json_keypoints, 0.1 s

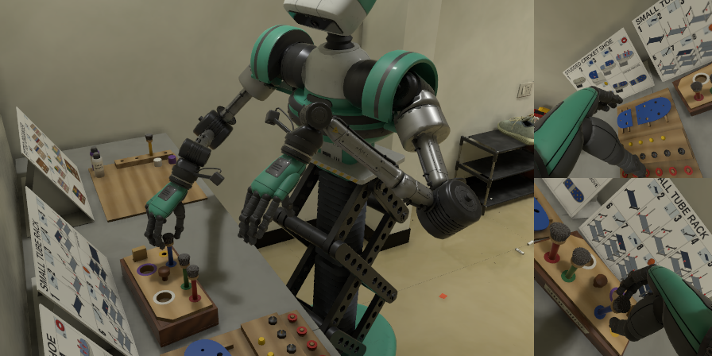R 506 -90 133, 3 -3 -100, 99 12 3, 37, tips 15 21 125, 24 73 125, 6 73 126, -10 41 62, -22 40 56. L 456 229 314, 0 0 -100, -100 0 0, 96, tips 15 12 123, 21 -106 124, 4 -106 125, -13 -107 122, -28 -104 102. Base. Camera 995 864 844, -57 -68 -46, -76 65 -1
{"right": {"points": [502.1, -86.4, 253.1, 477.7, -93.7, 132.5, 533.8, -86.6, 134.0], "thumb": [14.8, 21.2, 124.5], "index": [23.9, 72.9, 125.1], "middle": [6.4, 72.6, 125.6], "ring": [-9.7, 40.6, 61.7], "little": [-21.8, 39.6, 55.7]}, "left": {"points": [456.4, 229.4, 433.8, 398.4, 229.4, 313.8, 514.4, 229.4, 313.8], "thumb": [15.1, 12.0, 123.1], "index": [21.1, -105.7, 124.2], "middle": [4.0, -106.2, 125.3], "ring": [-12.5, -106.9, 121.5], "little": [-28.1, -104.4, 102.2]}, "base": [0.0, 0.0, 0.000]}

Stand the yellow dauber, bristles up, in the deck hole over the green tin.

{"right": {"points": [502.2, -86.3, 260.8, 477.6, -93.7, 140.1, 534.3, -86.6, 141.7], "thumb": [15.0, 20.9, 124.6], "middle": [6.4, 72.7, 125.6], "ring": [-9.8, 40.6, 63.6], "little": [-21.4, 39.8, 56.9]}, "left": {"points": [456.2, 229.3, 433.9, 398.2, 229.3, 313.9, 514.2, 229.3, 313.9]}}
